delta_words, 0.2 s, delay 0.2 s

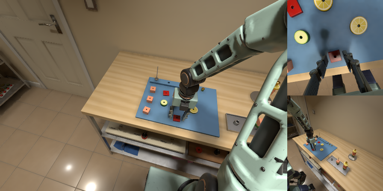R 174 620 362, 0 100 0, 98 0 -19, 50. Base. Camera 659, 0 78 63, 100 0 0

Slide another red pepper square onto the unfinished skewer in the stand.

R down 3 tipaway 0 close 17 B500500500
